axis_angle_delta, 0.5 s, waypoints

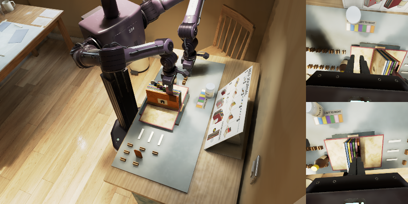R 377 41 211, 0 0 -100, 37 -93 0, 1. L 379 201 198, 0 0 -100, 37 -93 0, 14. Base. Camera 961 -565 1185, -48 39 -79, 72 69 -10

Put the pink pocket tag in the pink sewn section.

right position: 0.1 0.0 -2.5; rotation: -0.04 -0.93 0.35 0.6; gripper: 1.4
left position: 0.0 0.0 0.0; rotation: 0.95 0.29 0.13 0.3
base: 0.0 0.1 0.0
